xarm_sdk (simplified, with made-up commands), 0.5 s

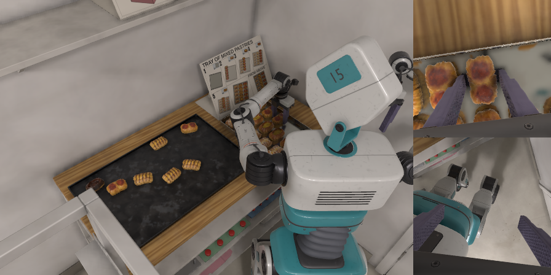R 240 -170 314, -14 13 -98, 15 -98 -16, 128. L 613 43 24, 11 -14 -98, -76 -64 0, 57. Base. Camera -651 423 1183, 70 -1 -72, -1 -100 0
right.set_servo_cartesian([239.6, -170.4, 314.5, -171.0, 7.0, 9.7])
right.set_gripper_position(850)
left.set_servo_cartesian([613.3, 42.5, 24.3, 179.8, -10.4, -49.9])
left.set_gripper_position(381)
base.move(0.0, 0.0, 0.0)

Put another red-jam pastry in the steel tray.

left.set_servo_cartesian([612.0, 51.5, 60.6, 179.8, -9.9, -50.9])
left.set_gripper_position(414)
